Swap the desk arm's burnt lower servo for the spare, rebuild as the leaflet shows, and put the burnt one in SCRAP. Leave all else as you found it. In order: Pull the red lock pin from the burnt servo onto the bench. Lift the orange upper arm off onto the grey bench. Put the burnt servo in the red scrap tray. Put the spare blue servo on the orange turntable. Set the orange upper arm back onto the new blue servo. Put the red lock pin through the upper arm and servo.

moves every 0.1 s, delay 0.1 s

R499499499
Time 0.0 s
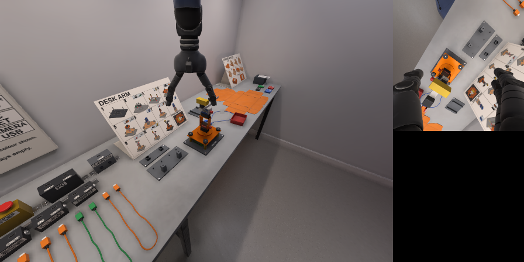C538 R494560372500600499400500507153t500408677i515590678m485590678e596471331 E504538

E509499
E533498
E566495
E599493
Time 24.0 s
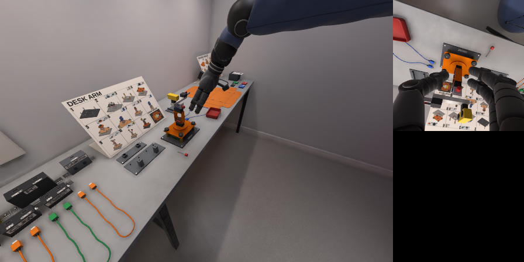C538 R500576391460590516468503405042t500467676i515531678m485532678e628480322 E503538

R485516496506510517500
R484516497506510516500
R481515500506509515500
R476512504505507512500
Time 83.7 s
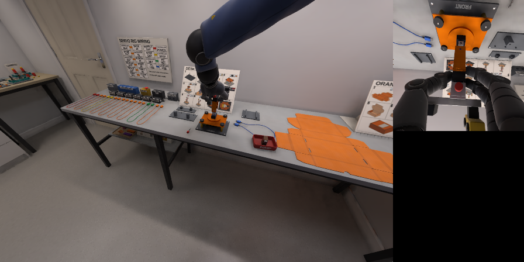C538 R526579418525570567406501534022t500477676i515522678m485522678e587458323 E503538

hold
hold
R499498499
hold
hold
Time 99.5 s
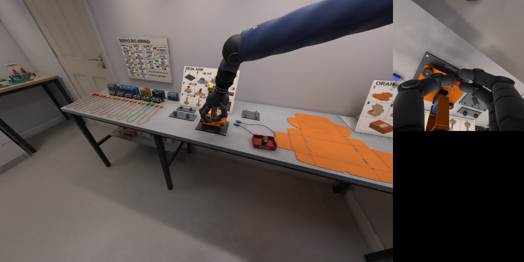C538 R519603398483598512403485482005t500483659i515509659m485511661e621481328 E503538

R500500502500500500500
R499500502
R498500501
R499500501
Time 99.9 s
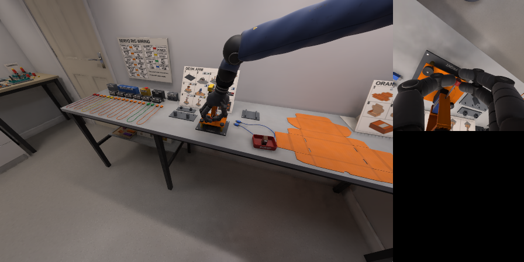C538 R520603400482598511403484481005t500483659i515509659m485511661e621481328 E503538

R499500501
R500499501
R500498501
R500498501
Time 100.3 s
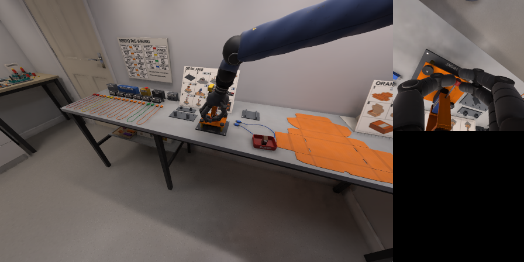C538 R520603400482598511403484481005t500483659i515509659m485511661e620482329 E503538

hold
hold
hold
R500498502
R501498504
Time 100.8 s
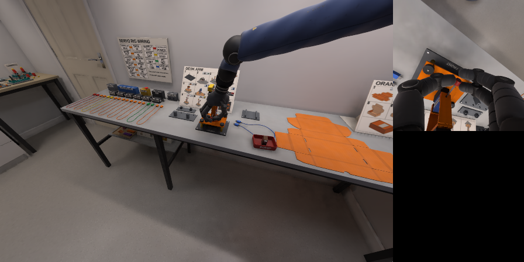C538 R520603401482598511403484481005t500483659i515509659m485511661e621482329 E503538

R501499505
R501499505
R501499504
R500499502
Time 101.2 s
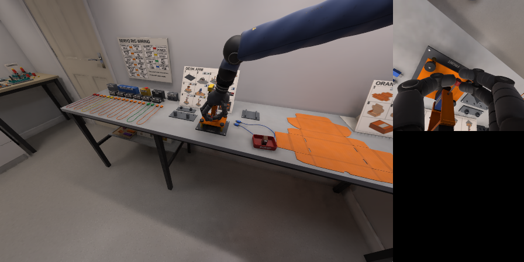C538 R521603403482598511403484481005t500483659i515509659m485511661e620482329 E503538

R500498501
R499498500
hold
hold
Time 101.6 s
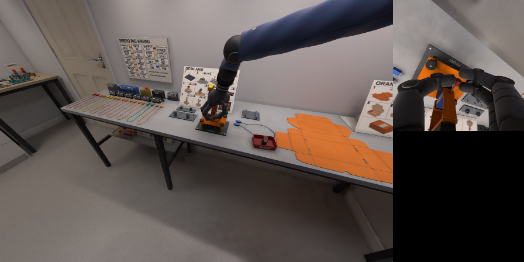C538 R521603404482598511403484481005t500483659i515509659m485511661e620483329 E503538

Rt500502499m500498500
Rt500501500m500499500
Rt500499500i500501500m500501500
Rt500497500i500503500m500502499
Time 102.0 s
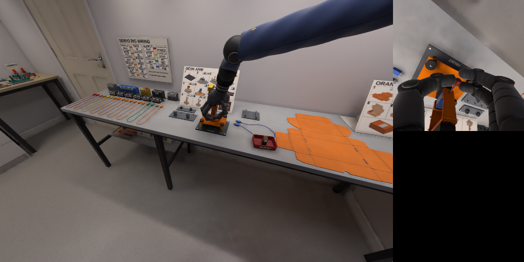C538 R521603404482598511403484481005t500484659i515509659m485512661e620483329 E503538

Rt500496500i500504500m500504499
Rt500495500i500505500m500505500
Ri500508500m500507500
Ri500507501
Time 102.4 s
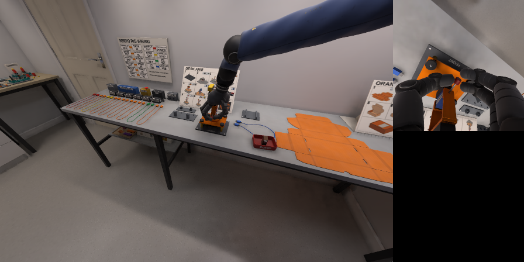C538 R521603404482598511403484481011t500480659i515512659m485514660e620483329 E503538

hold
hold
R499499498
R497499492t500501500i500501500e500499499
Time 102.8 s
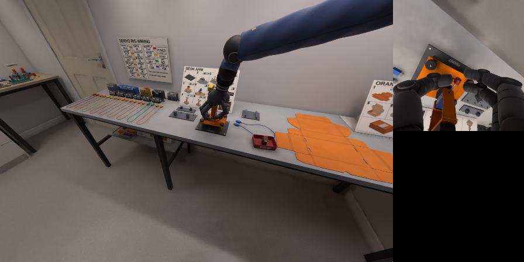C538 R521603404482598511403484481020t500477659i515519660m485520660e620483329 E503538

R495499487e501498498
R496499487502501499500
R498499491503501499500
R500500494504501499500
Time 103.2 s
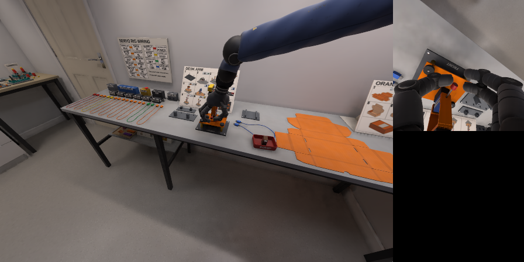C538 R520603400483598513403485482020t500478659i515520660m485520660e620481328 E503538

R501500497505502499500
R502501497505502498500
R502500497505502498500
R502500497505502498500
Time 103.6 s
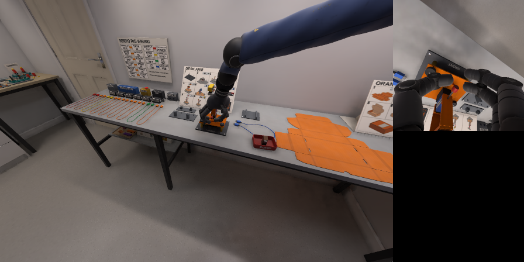C538 R521604399485597520402488483020t500478659i515520660m485520660e621480327 E503538

R502501498505502499500
R502501498505502499500
R502501497505501498500
R501500498505501498500
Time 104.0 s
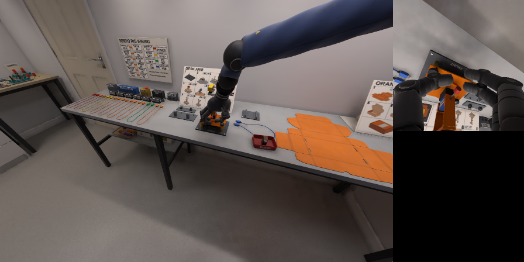C538 R522605398487595528401491485020t500478659i515520660m485520660e622480326 E503538

R501501497504502498500
R502501497504502498500e498497499
R502501498505502499500
R502500501504501499500
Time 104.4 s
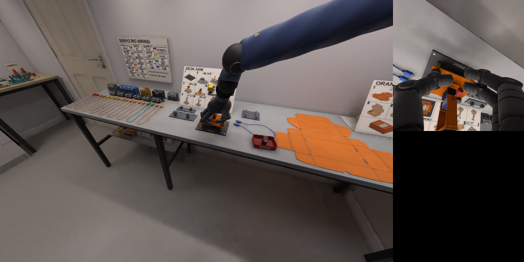C538 R523605398490594533401495487020t500478659i515520660m485520660e621478326 E503538

R503500505503501499500
R503499508
R502499509
R502499509
